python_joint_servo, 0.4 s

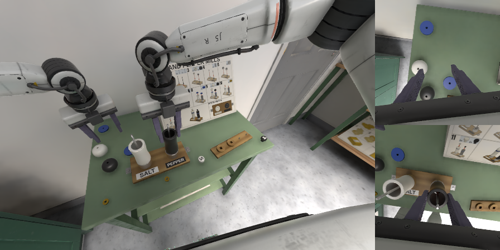R joints 118 12 -111 94 -63 75 61, 427 -13 131, 0 0 -100, 21 -98 0, 49. L joints 113 38 -119 98 -86 73 -96, 524 222 87, 19 9 -98, 46 -89 0, 73. Torso joints 359. Base. Camera 148 -17 469, 68 -14 -72, -21 -98 0
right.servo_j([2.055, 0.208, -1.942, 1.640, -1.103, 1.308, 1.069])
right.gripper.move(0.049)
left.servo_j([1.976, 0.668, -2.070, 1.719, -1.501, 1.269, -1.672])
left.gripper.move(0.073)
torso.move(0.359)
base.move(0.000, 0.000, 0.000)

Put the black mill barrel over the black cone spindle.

right.servo_j([2.042, 0.208, -1.952, 1.649, -1.117, 1.291, 1.076])
right.gripper.move(0.042)
